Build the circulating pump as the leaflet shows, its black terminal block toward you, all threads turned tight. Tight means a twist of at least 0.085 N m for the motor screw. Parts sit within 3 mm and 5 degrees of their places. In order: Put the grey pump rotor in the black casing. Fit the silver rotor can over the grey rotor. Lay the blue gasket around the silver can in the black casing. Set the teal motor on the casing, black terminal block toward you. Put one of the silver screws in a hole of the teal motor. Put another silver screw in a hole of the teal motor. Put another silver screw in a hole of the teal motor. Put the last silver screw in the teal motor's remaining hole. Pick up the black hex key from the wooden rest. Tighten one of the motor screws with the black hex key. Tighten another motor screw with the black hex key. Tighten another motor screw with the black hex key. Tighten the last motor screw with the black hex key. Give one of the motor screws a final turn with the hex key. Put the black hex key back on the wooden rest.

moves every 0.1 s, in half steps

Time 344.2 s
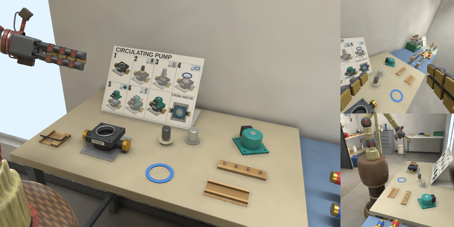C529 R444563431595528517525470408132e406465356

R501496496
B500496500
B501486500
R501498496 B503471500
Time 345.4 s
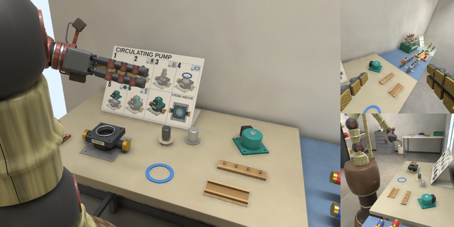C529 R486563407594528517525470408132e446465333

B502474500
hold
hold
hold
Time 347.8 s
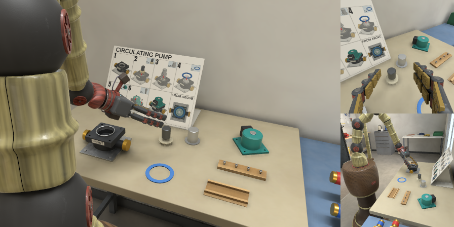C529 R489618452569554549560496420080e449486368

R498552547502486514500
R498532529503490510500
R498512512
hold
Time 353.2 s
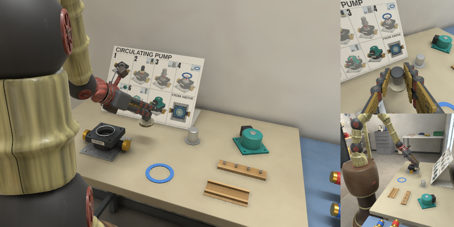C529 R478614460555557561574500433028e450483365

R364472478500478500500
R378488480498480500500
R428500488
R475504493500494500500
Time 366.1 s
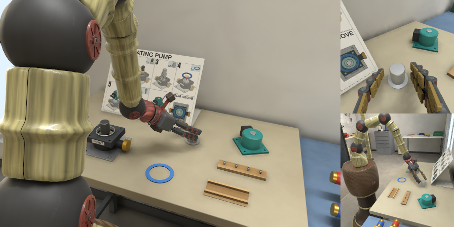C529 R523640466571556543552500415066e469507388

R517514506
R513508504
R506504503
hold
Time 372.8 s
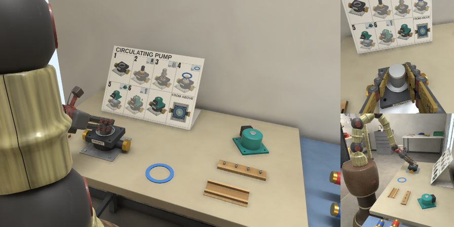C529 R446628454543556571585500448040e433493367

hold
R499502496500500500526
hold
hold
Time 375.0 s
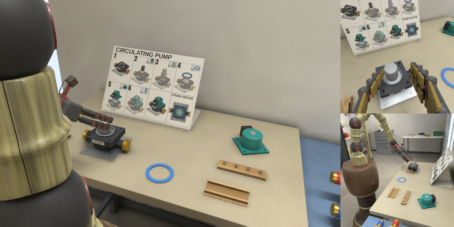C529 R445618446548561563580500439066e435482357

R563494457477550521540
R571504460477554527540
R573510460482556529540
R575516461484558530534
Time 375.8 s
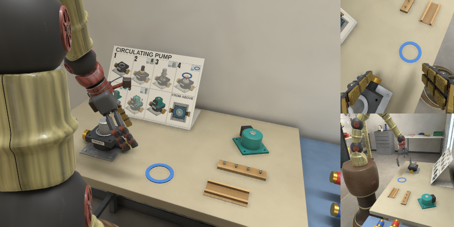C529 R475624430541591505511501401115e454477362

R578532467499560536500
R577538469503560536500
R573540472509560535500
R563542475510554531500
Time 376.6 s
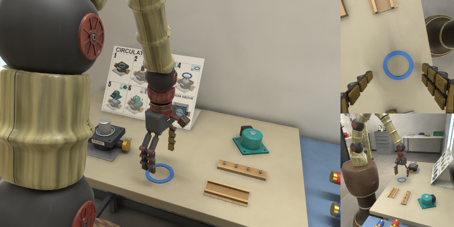C529 R498639421501600499445500416115e479481366

hold
R500498498500500500500
hold
hold
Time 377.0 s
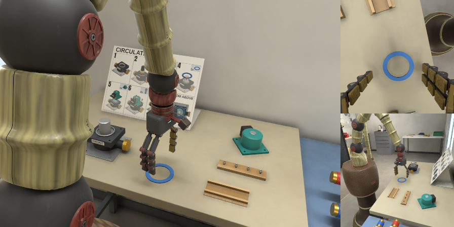C529 R498640421500600500444500417115e480481367

hold
R499500496500500500491
R497506494
R497518494
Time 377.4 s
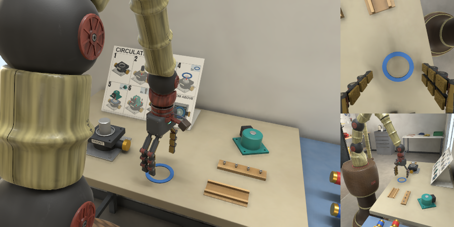C529 R498641420500600500444500417113e480482367

R497528494
R497536496
R499536496
R500532498
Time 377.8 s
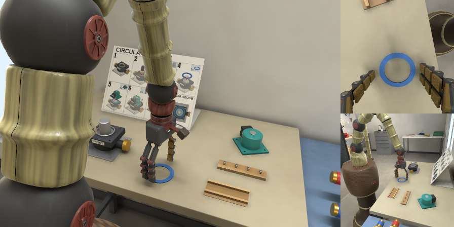C529 R497647420500600500444500417106e481486372

R499526496
R499516496
R502506498
hold
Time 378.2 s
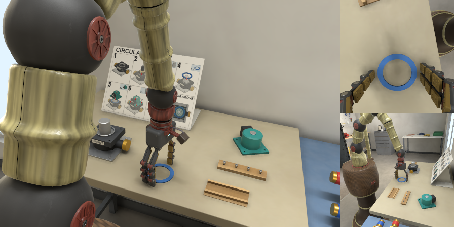C529 R497651420500600499444500417106e482488374

hold
R500500498502500500490
R500500498502500500490
R500502498502500500490
hold
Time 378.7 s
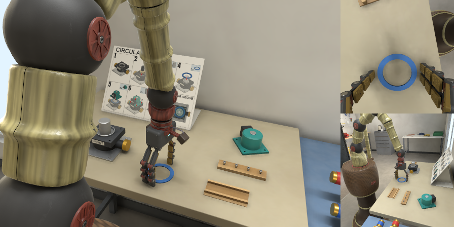C529 R497651420500600499444499417106e482488375

hold
R502502498502500500490
R502504498502500500460
R502506498502500500490
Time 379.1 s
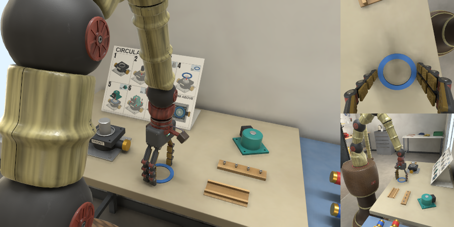C529 R497650420500600499444499417095e482488374

R502508498502500500490
R502508498502500500490
R502508498502500500490
R500508498502500500490
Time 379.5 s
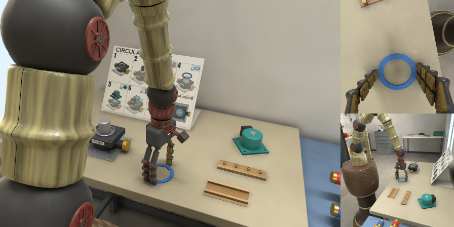C529 R497650420500600499444499417092e482488374

hold
hold
hold
hold
R501502496
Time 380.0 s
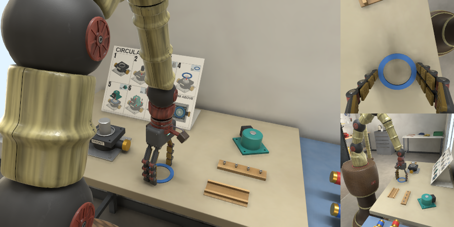C529 R497650420500600499444499417092e482488374

R501494496
R499476496
R497456496
R488434504500504500500
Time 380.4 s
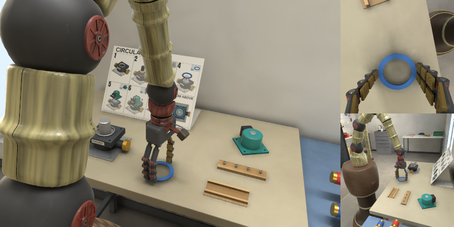C529 R497648421500600500444500417092e481485371

R477424509500510500500
R457418528500518500500
R437416543500524500500
R417422558498530502500
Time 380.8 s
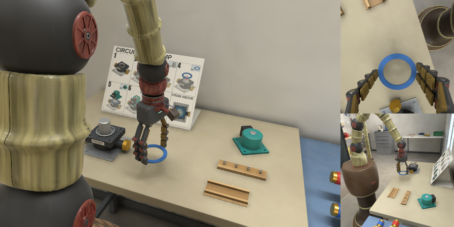C529 R489631426501600500435501424092e473478364

R402428566498534502500
R393438573498536502500
R387446576500536502500
R389462574501536504500
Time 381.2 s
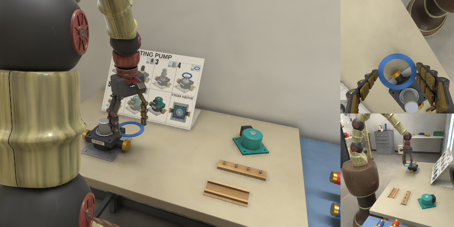C529 R469619441501600499418501442092e464476365

R393478571501536504500
R407502561501532504500
R428524550500526502500
R456544530500516502500
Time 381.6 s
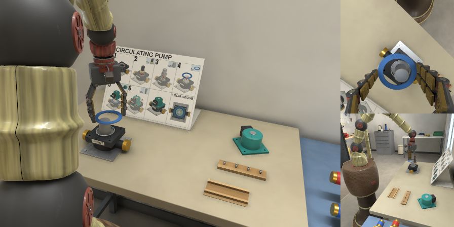C529 R450618454500600499408500462092e456482373

R476552515502510502500
R490550503
R498540498
R501528496
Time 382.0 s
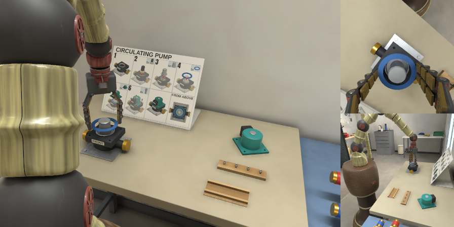C529 R447627456500600499406500466092e454487379

R501518496
hold
R500500498
hold
hold
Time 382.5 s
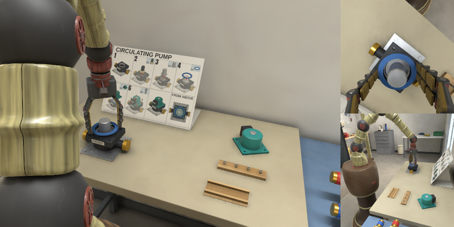C529 R447631456500600499406500466092e454488380

R502500498
R502504498
R501510496
R501512496
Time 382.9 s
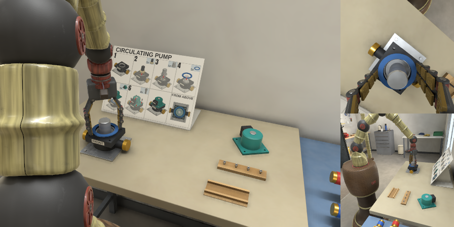C529 R447633456500600499406500466092e454489381

R501512496
R502510498
R502508498
R500506498
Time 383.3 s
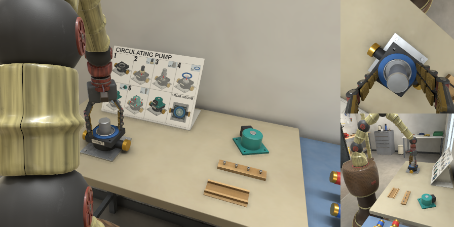C529 R447635456500600500406500466092e454490382

R499506496
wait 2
R499508496
R499510496
R499512496
R499514496
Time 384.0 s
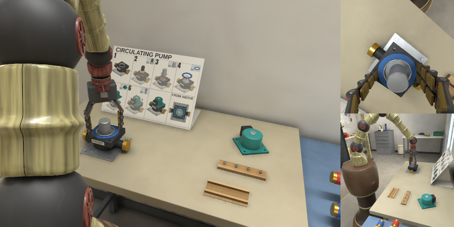C529 R447635456500600500406500466092e454490383

hold
hold
R499508496
R499502496500500502514
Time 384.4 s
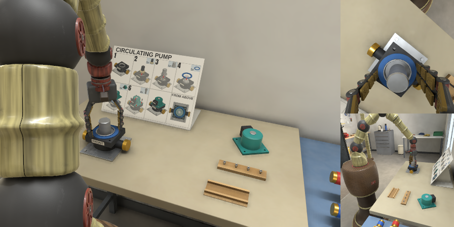C529 R447635456500600499406500466092e453491383

R499500496
hold
hold
hold
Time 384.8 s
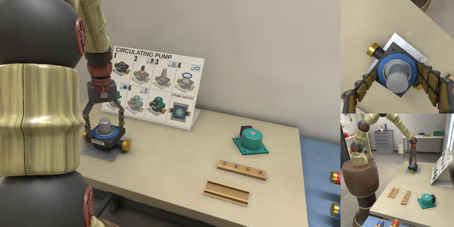C529 R447636456500600499406500466102e454490382

R501498496
hold
hold
hold
hold
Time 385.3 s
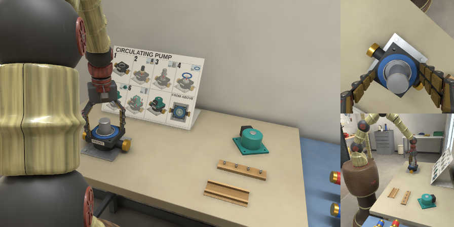C529 R447635456500600500406499466106e454490382

R500490498
R502482498
R504466497500502500500
R512454496500506500520
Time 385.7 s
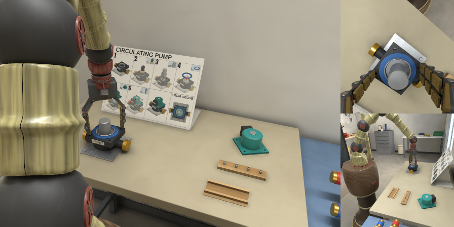C529 R448632456500600499406499467106e454489381

R530440500500516500500
R555434501500526500500
R587440504500536500500
R612450507500544500500
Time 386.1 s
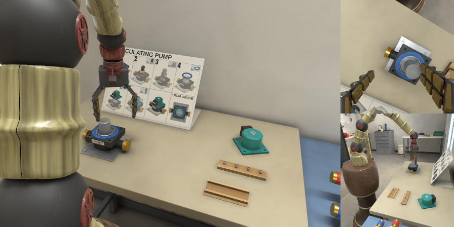C529 R461620457499600500401499486112e459483375

R632468508498550500500
R642484509498552498500
R644498509500552498500
R644504509500552498500
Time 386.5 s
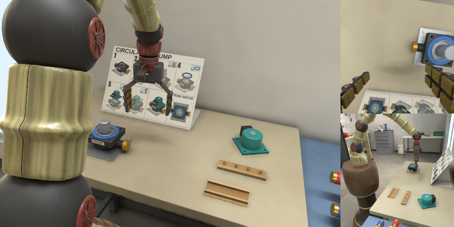C529 R489618459499600500402499522126e472484376

R644506509500552498500
R646512508500552498500
R647516510502550498500
R647518510502550498500
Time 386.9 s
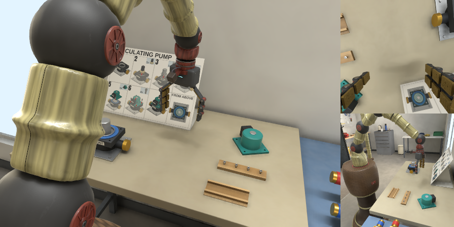C529 R518621461499600500417499555126e486490379

R644518509500552498500
R642520509500552498500
R642524509500552498500
R645524511502550498500
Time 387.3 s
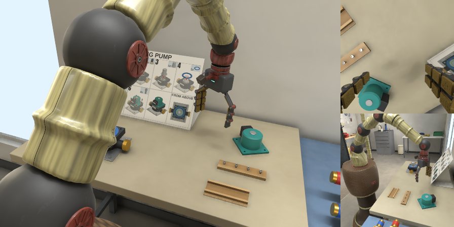C529 R547625463498600499442500582126e501500384

R644526509502550498500
R641526509499550496500
R626524507499546496500
R608522507502540498500
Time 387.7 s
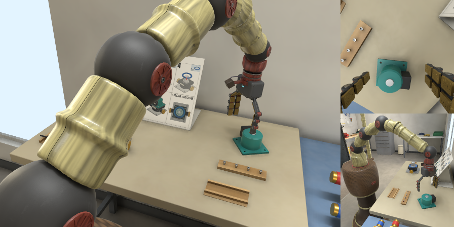C529 R574630465499600499472501596126e516515388

R577516506502528498500
R549510501502518498500
R522502501
R506498499
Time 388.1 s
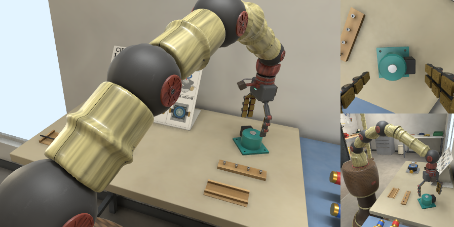C529 R584633466499600500484500599126e523523388

hold
R498498498500500500500
hold
hold
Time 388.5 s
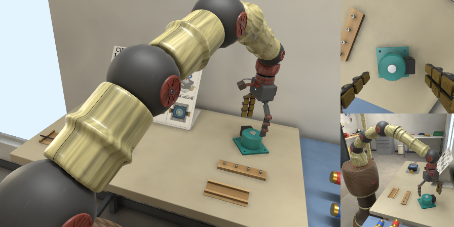C529 R584633466500600500484500599126e523523389

R497502496500500500496
R495508495
R493518495
R493528495
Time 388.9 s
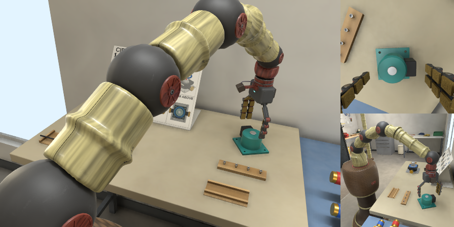C529 R583636466500600499484500599125e523524389

R495536495500502500500
R497540496
R500534498
R499526496
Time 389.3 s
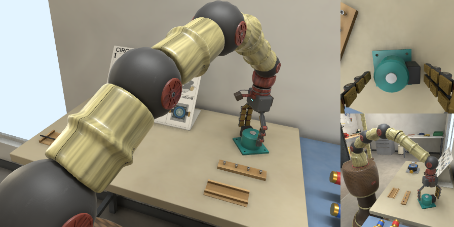C529 R583644466499600499485501599122e523528390

R499516496
R499506496
hold
hold
R500496498502500500460
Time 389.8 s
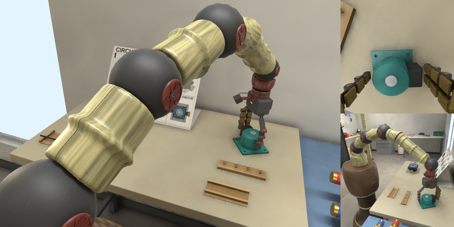C529 R583646465500600499484500599122e524529391

R500496498502500500460
R499496496500500500460
hold
hold
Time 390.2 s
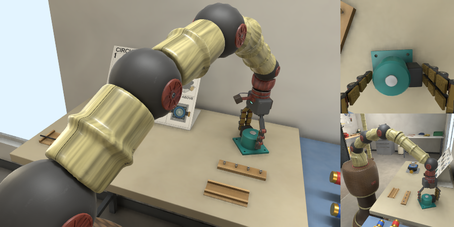C529 R583646465500600500484500599112e524529391

R498498498500500500460
R498496498500500500460
R499496496500500500460
R499496496500500500490
